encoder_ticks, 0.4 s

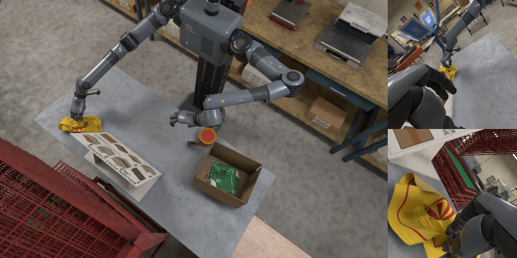R joints 40 36 -23 40 84 -31 -66, 743 -409 38, 36 -10 -93, 81 52 26, 0, tips 16 35 125, 24 50 125, 6 52 126, -13 48 121. L joints 68 93 -70 125 127 -39 -42, 492 165 282, 5 -17 -98, -29 94 -17, 60, tips 17 -9 123, 27 -85 124, 6 -85 125, -16 -85 121. Torso joints 737. Base. Camera 907 447 1299, -37 -19 -91, -58 81 7
2506,2463,1791,2501,3009,1700,1299,0,16,35,125,24,50,125,6,52,126,-13,48,121,2826,3102,1246,3470,3488,1605,1567,60,17,-9,123,27,-85,124,6,-85,125,-16,-85,121,737,0,0,2048

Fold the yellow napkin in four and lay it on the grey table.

2420,2545,1760,2712,2905,1702,1507,0,20,66,111,23,32,116,6,41,120,-13,48,120,2828,3103,1247,3471,3488,1604,1569,60,17,-8,123,27,-85,124,6,-85,125,-16,-85,121,737,0,0,2048
